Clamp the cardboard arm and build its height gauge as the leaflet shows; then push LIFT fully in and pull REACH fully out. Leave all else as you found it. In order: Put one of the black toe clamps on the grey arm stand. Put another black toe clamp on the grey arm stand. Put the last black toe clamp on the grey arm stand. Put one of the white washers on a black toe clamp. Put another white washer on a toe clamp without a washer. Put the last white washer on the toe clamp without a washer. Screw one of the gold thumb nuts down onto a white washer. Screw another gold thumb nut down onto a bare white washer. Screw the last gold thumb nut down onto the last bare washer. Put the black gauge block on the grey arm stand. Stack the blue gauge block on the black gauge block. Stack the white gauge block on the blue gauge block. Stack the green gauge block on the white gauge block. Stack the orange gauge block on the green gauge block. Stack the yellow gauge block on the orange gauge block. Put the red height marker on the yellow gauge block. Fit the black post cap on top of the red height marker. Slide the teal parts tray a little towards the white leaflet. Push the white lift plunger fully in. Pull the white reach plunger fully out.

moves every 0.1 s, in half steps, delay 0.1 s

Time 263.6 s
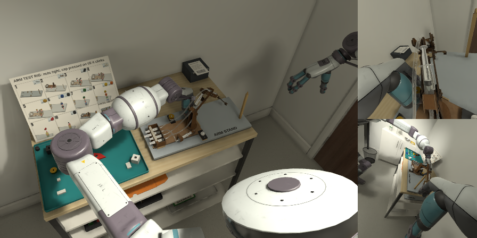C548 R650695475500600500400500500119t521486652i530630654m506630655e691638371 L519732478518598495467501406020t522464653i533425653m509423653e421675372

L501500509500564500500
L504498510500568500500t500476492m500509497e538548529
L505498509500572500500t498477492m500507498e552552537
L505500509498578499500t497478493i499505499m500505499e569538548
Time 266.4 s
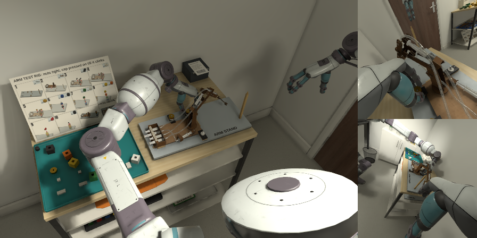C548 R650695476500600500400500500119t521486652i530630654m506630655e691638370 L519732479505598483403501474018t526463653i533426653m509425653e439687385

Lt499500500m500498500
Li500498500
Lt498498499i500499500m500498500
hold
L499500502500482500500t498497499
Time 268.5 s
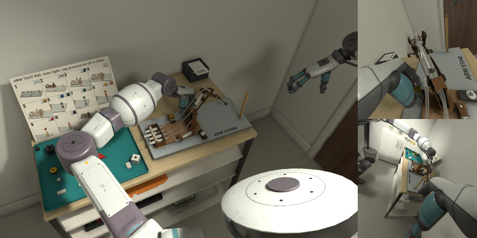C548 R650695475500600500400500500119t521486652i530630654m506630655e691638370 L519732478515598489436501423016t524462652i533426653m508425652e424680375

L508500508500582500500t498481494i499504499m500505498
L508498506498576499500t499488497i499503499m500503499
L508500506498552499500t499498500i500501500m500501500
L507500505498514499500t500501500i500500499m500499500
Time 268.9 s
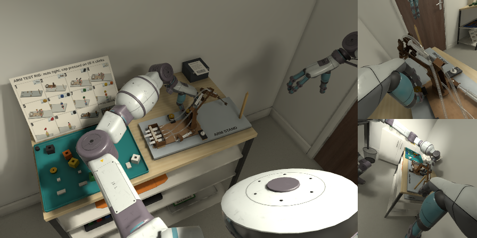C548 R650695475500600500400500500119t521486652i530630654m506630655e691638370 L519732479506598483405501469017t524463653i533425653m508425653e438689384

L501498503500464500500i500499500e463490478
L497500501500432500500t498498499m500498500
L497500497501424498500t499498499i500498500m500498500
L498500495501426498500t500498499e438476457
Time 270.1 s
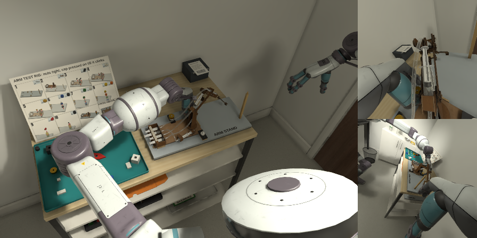C548 R650695475500600500400500500119t521486652i530630654m506630655e691638370 L519732479519598496475501403024t522466653i533420654m509421654e421678372

L501500507500562500500
L503500508500566500500t501474491e528524522
L506500507498570499500t499477493i499506498m500508497
L506500507498572499500t497480494i499505499m500507498
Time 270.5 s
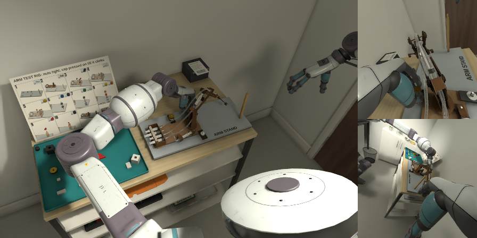C548 R650695475500600500400500500119t521486652i530630654m506630655e691638371 L519732479514598490438501422016t525462653i534426653m508426653e424682375

L506500507499578497500t497482494i499503499m500505498e572522551
L507500505499578497500t497488497i499502500m500503499e580512553
L508500506500556500500t499496499i500501499m500501499
L507500505t500501500i500500499m500500499
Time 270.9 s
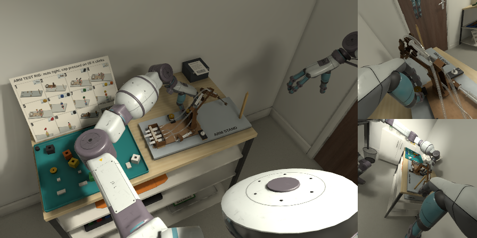C548 R650695475500600500400500500119t521486652i530630654m506630655e691638370 L519732479507598484406501467017t525463653i533425653m508425653e437687384

L503500503498476499500m500499500
L499500502498436499500t499499499i500499500m500498500
L494500498500422500500t499498499i500498500e424478449
L498500495503424499500i500498500m500498500
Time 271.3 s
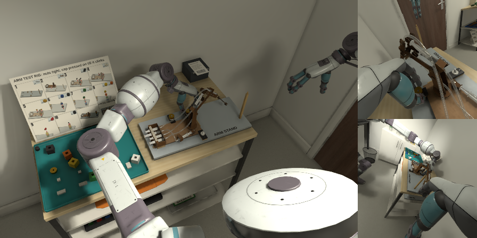C548 R650695476500600500400500500119t521486652i530630654m506630655e691638371 L519732480508598483411500455022t525468653i533425653m508425652e435687382

L500498496503430499500i500498500
L502500496501434498500i500499500e462464471
L499500497501436498500t500498500i500501500
L499500497503440499500t497500500i500496502m501498502
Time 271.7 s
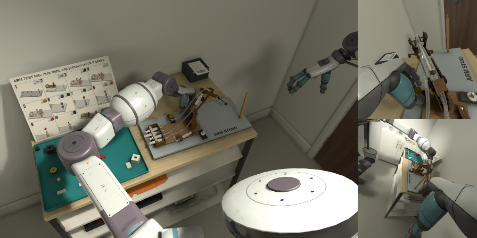C548 R650695475500600500400500500119t521486652i530630654m506630655e691638370 L519732479516598490447500415023t525467653i534422653m508423653e423679374

L499498497502456501500i500499502m501500502
L500500500500480500500i500500501
L501502503500516500500t499492499m500502499
L501502503500548500500t501481496i499507498m499507497
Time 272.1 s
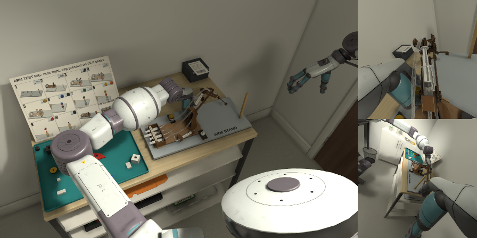C548 R650695475500600500400500500119t521486652i530630654m506630655e691638371 L519732479519598496476501403025t522467653i534421655m509422655e421676372

L500502504500562500500t502471491i498511496m499511495e514516512
L502500505500564500500t501476492i499509497m499510496
L504500506500566500500t499478493i499506498
L506500507500570500500t498481495i499505499m500508497
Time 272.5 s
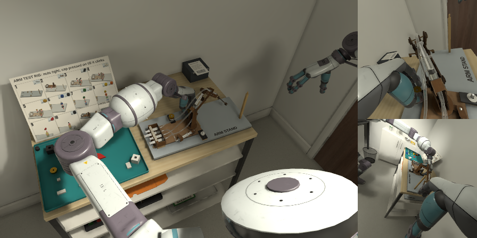C548 R650695475500600500400500500119t521486652i530630654m506630655e691638370 L519732478515598490440501420017t524462653i533426653m509424653e424679375

L506498507500576500500t498482495i499504499
L506500507498580499500t498485496i500503499m500505498e583518556
L506500507498564499500t499494498i500501499m500502499e572504545
L507500505498538499500t499500500i500500499m499500500
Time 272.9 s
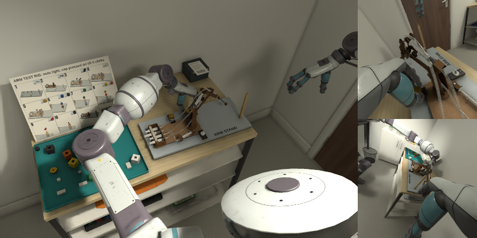C548 R650695475500600500400500500119t521486652i530630654m506630655e691638370 L519732479507598484407501464017t525463653i533426653m509425653e436686383

L505498504500518500500t499500500i500499500m500499500
Lt498499499m500498500
Lt499499499i500498500m500498500
Lm500498500
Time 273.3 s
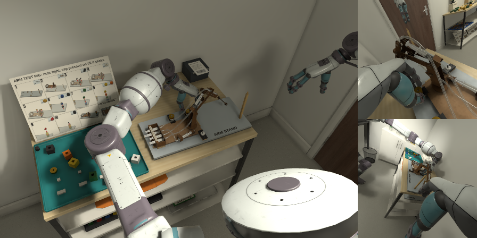C548 R650695476500600500400500500119t521486652i530630654m506630655e691638370 L519732479504598483402501481021t526466654i533425653m508424653e442686387

L502500501498498499500t498499499
L502500501500472500500t498498499
L499500502500438500500e432490459
L496498498500422500500t499496499
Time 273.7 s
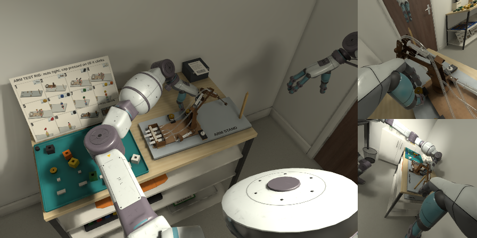C548 R650695476500600500400500500119t521486652i530630654m506630655e691638370 L520732480505598483404500472025t525468653i533423653m508422653e440686386

L497500497501422498500t500495499
L499500497503428497500t501495500e442468457
L500500496503432499500t502495500
L502498496501436498500t502494500
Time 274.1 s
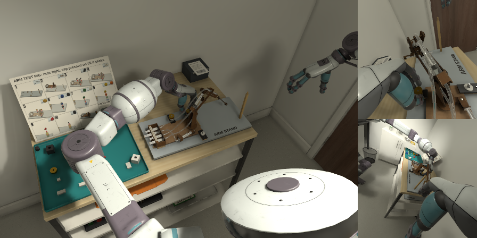C548 R650695475500600500400500500119t521486652i530630654m506630655e691638371 L519732480514598488434500425024t522468653i533423653m508422653e426680376

L502500496501438498500t500497500i500495502m501499501
L501500498502450501500t499499500i500499502m501500501e492472492
L500500500502470501500t499500500i500501501
L501502503502506501500t500493499i500501500m500501500
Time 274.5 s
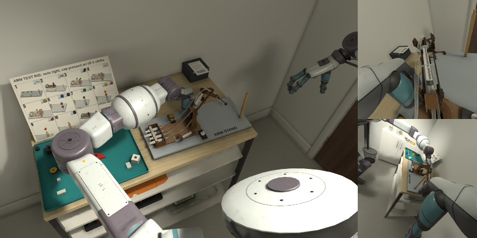C548 R650695475500600500400500500119t521486652i530630654m506630655e691638370 L519732479519598495473501404025t521467653i533420654m509422654e422673373

L500502504499540502500t502484496i500503498m499504498
L500502504499558502500t503477494i499506498m499508497
L502502505500564500500t502479494i499505498m499506497
L503498508501566498500t500480494i499504499m500506498e532548526
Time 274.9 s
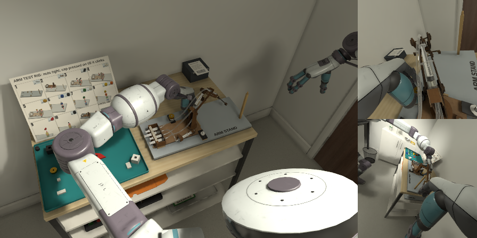C548 R650695475500600500400500500119t521486652i530630654m506630655e691638370 L519732479517598492453500412019t523464653i533424653m509424653e423676374

L505498509501570498500t498482494i500502499
L505500509500576500500t497482494m500505498
L505498509500582500500t496483495m500504498
L506498507498570499500t498492498i500501500m500502499
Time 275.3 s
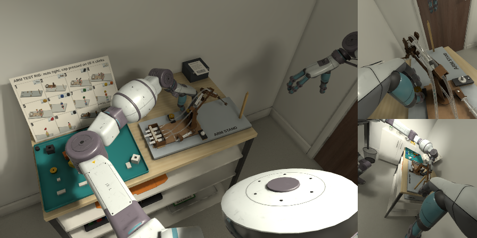C548 R650695475500600500400500500119t521486652i530630654m506630655e691638370 L519732479510598486415501447017t526463653i533426653m509425653e431685380

L506498507498544499500t500501500i499500500m500501500
L505498504499500502500m500499500
L501498503499450502500t499500500i500499500
L496498500500426500500t498499499i500498500m500498500e425484452
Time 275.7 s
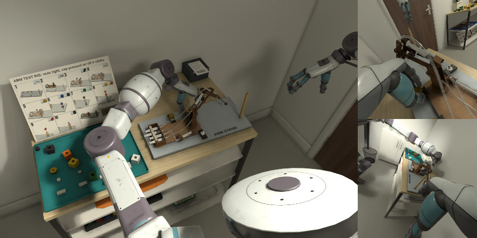C548 R650695476500600500400500500119t521486652i530630654m506630655e691638370 L520732480505598483404501473021t527467653i532425653m509425653e440688386

L495498496501424498500
L500500496501428498500t500497499m500499500
L502502496501432498500e455464466
L499500497503434499500t501497500i500501500
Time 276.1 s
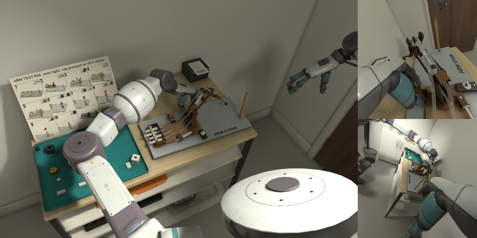C548 R650695475500600500400500500119t521486652i530630654m506630655e691638371 L519732479514598487432500427023t525467653i532423653m509423653e427683377

L497498497502436501500t497499501i501495502m500497502
L499500497502448501500t497500501i501498502m500500502
L498500499502466501500t497497500i501497501m500499501
L500502500500498500500t500487497i500503499m500504498
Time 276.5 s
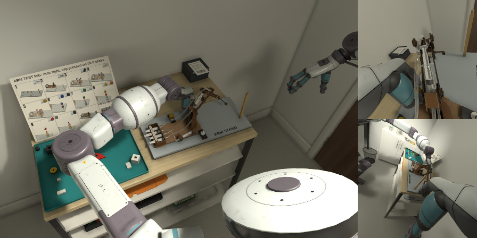C548 R650695475500600500400500500119t521486652i530630654m506630655e691638370 L519732479519598495472501404026t523467654i533420654m509421655e422676373

L501502503500534500500t501479494i499507497m500508496
L500502504500556500500t501483495i499506498m500506497e510514508
L501500507500564500500
L503500508500566500500t499483494i500503499m500507497
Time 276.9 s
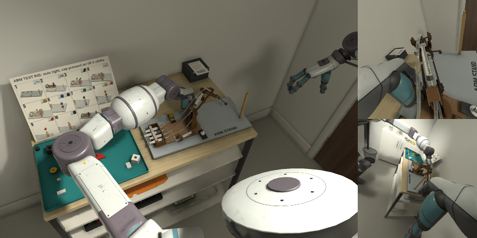C548 R650695475500600500400500500119t521486652i530630654m506630655e691638371 L519732479517598492456501410018t523462653i533425653m509423653e422678373

L504498506500568500500
L506498507500572500500t498480494i500505499m500508498
L508498508500580500500t498480494e574520550
L508498508499574497500t499487497i499503500m500505499e580508553
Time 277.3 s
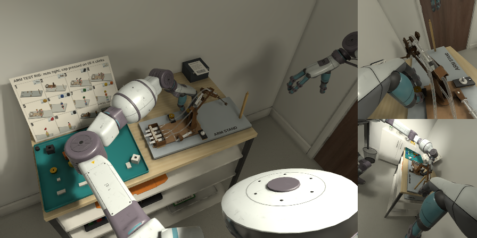C548 R650695475500600500400500500119t521486652i530630654m506630655e691638370 L519732479510598486418500443017t524462653i533425653m509424653e430685379

L507498505498552499500t500498499i500500499m500500499
L505498504500514500500t499500500i500499500m500499500
L501498503500464500500i500498500m500498500
L497498501500432500500t498498499m500498500e431486457
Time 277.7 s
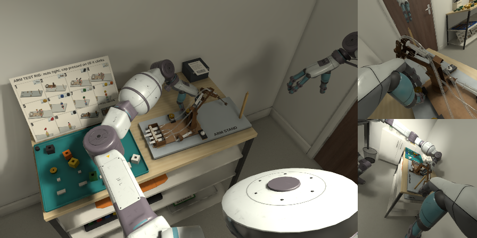C548 R650695476500600500400500500119t521486652i530630654m506630655e691638370 L519732479505598483403501475020t526466653i533425652m509424653e441686386

L496498498500424500500i500499500
L499500497501426498500t500496499
L502500496501430498500t501496499e451464462
L502500496501434498500t501495499
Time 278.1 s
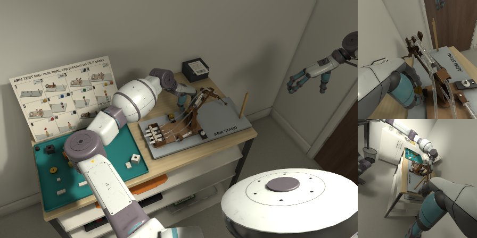C548 R650695475500600500400500500119t521486652i530630654m506630655e691638371 L519732480513598487429500429023t523467653i533424653m509423653e427682377

L499498497503436499500t501495499i500501500
L499500497503442499500t498499500i500497502m500500502
L501500498502460501500t499498500i500496501m500498501e495478496
L502500501500488500500t500486497i499502500m499504499
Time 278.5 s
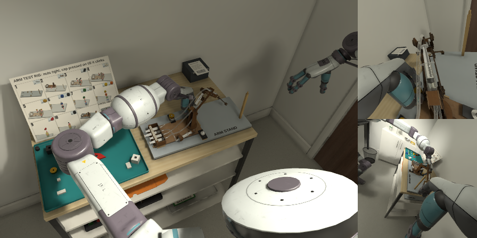C548 R650695475500600500400500500119t521486652i530630654m506630655e691638371 L519732479519598495470501405022t522466653i533423653m509422653e422675373

L501500503500524500500t502475493i499509497m499509496
L500502504500550500500t503472491i499511496m499511495
L501500507500562500500i499508497m500510496
L503500508500566500500t500477493i499506498m500509497
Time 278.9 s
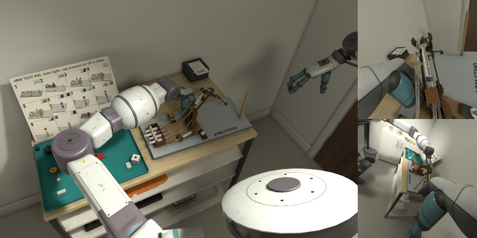C548 R650695475500600500400500500119t521486652i530630654m506630655e691638370 L519732479518598493459501409017t523462653i533426653m508424653e422676373

L506500507500568500500t499479494m500508498e540554529
L506500507500574500500t498479494i499505499m500507498
L506500507498580499500t498481494i499504499m500505498
L508500508498578499500t498488497i500502500m500503499
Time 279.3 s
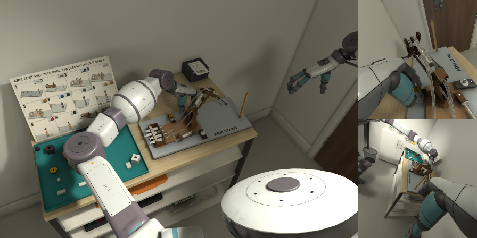C548 R650695475500600500400500500119t521486652i530630654m506630655e691638370 L519732479511598486419501441017t524463653i533426653m509425653e430685379

L508500506500558500500t499496499i500501499m500501499
L507500505500532500500t499500500i500500499m500499500
L505500504498514499500t499500500
Li500499500m500498500
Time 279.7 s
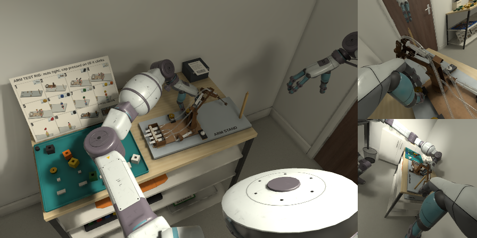C548 R650695476500600500400500500119t521486652i530630654m506630655e691638371 L519732479504598483402501479019t525465654i533425653m509425653e442688387

L502500501500502500500t498499499i500498500m500498500
Lm500498500
Li500499500
L500500500500492500500i500501500
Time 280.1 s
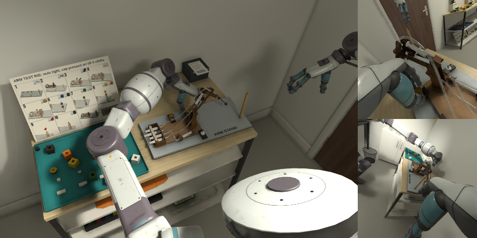C548 R650695476500600500400500500119t521486652i530630654m506630655e691638370 L520732480504598483402501481024t525468654i533423652m509423653e443688388

L497500501500460500500t498497499e454492475
L496500500500432500500
L495500496501422498500t499496499
L498500495501424498500t500496499e430474449
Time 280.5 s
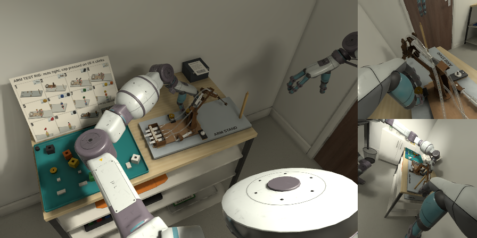C548 R650695476500600500400500500119t521486652i530630654m506630655e691638371 L519732480509598484415500448023t522467653i533424652m509422653e435687383

L500498496501430498500
L501498498503434499500t502496499
L501500498503436499500
L499500497503440499500t499499500i500496502m500499501e482468486
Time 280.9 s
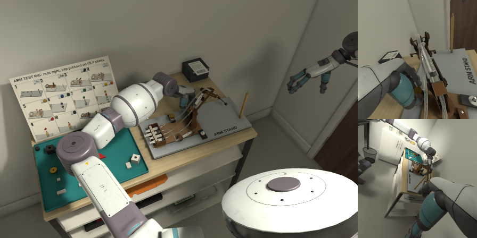C548 R650695475500600500400500500119t521486652i530630654m506630655e691638370 L519732479517598491452500412022t522466653i533424652m509422653e424681374

L501500498502456501500t499501500m500498501
L500500500502480501500t500489498i500500501m500503499
L502502501500516500500t502478494i499508497m500509496
L501502503499548502500t504470491i499512496m499512495
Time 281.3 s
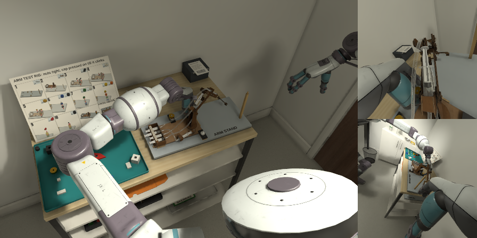C548 R650695475500600500400500500119t521486652i530630654m506630655e691638370 L519732479519598496475501403022t521465652i533422654m509423653e421676373

L501500507500562500500t503473491i499509497
L503500508500564500500m500510497
L504500506500566500500t500476492e536526528
L506498507500570500500t498479493i499505498m500507498
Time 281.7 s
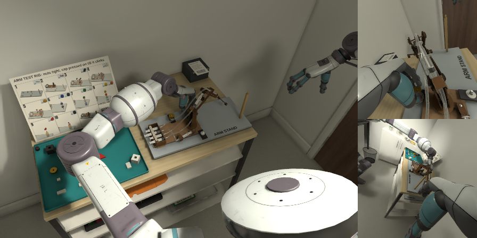C548 R650695475500600500400500500119t521486652i530630654m506630655e691638370 L519732479514598489435501424016t524462652i533426653m508425652e424681375

L506500507498576499500t498481494i499504499m500506498
L508500508498580499500t498484495i499503499m500504498
L508500506499564497500t499493498i500502499m500502499e573508548
L507500505500536500500t499500500i500501500m500499500e546498530
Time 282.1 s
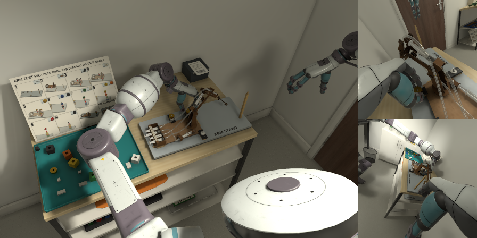C548 R650695475500600500400500500119t521486652i530630654m506630655e691638370 L519732479506598483405501469017t524463653i533425653m509426653e437687384

L503498503499490502500t499500500i500499500e494494498
L501498503500444500500t499500500m500498500
L496500498500424500500t499498499i500498500m500498500e425484452
L497500497501424498500t500498499i500498500m500498500
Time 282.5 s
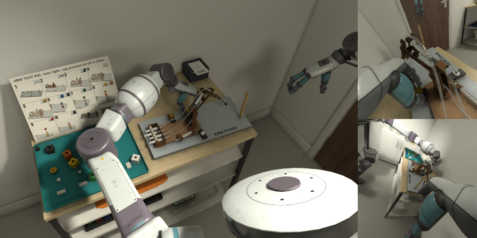C548 R650695476500600500400500500119t521486652i530630654m506630655e691638371 L519732480509598484413500452022t524467653i533424653m509424653e436686383

L500500496501428498500t501498499e442466457
L502500496503432499500t501497499
L499498497503436499500i500501500
L499500497503438499500t498500501i500496502m500498502
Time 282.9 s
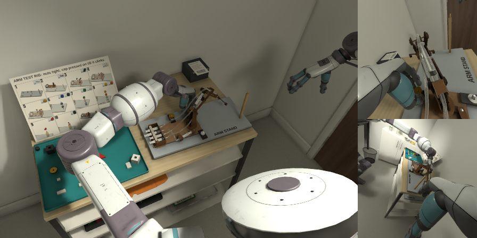C548 R650695475500600500400500500119t521486652i530630654m506630655e691638370 L519732479516598491449500414023t524466653i533422653m509423653e424679375

L499500497502450501500t498501501i500500502m500500502e490472492
L501500498500470500500t499496500i500498501m500499501
L502500501500506500500t500484496i499507498m500507497
L501502503500542500500t502474492i499511496m500511495
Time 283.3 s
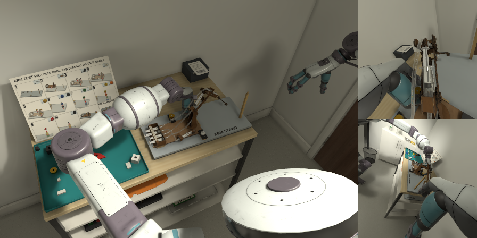C548 R650695475500600500400500500119t521486652i530630654m506630655e691638371 L519732479519598496476501403024t522466653i533421655m509422654e421674373

L500500504500558500500t502477493
L501500507500562500500t501481494i499505498m500508497
L503498508500568500500t499482495
L504498506500572500500i499504499m499507498e548554535
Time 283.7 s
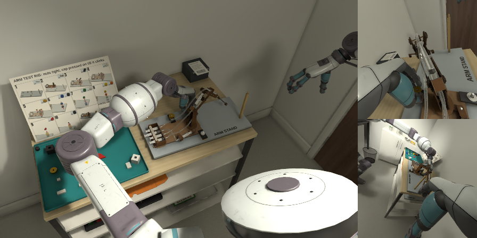C548 R650695475500600500400500500119t521486652i530630654m506630655e691638370 L519732479515598489439501421017t525463653i533426653m509425653e424679375

L506498507501576498500t497482495m499506498
L506500507501582498500t497484495i500504499m500505498
L507498505500570500500t498492498i500502499m500502499
L507498505498544499500t500501500i500500499m501500500e555494534
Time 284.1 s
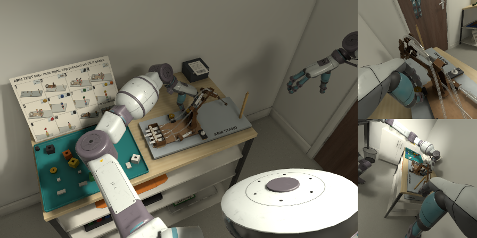C548 R650695475500600500400500500119t521486652i530630654m506630655e691638370 L519732479507598484406501467017t525463653i533425653m509426653e436688383

L505498504498500499500i499499500m500499500
L499500502499450502500t499500500
L496500498499426502500t499498499i500498500m500498500
L497498497501424498500t499498499m500498500e430478454
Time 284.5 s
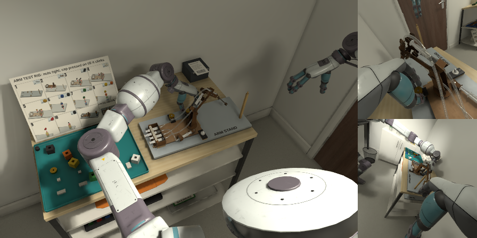C548 R650695476500600500400500500119t521486652i530630654m506630655e691638371 L519732480508598484411500454022t525467654i533424653m509424653e437687384

L499500497501426498500
L499498497503430499500
L500500496503436499500t501498500
L500500496503438499500t498499500i501495502m500498501e477468482
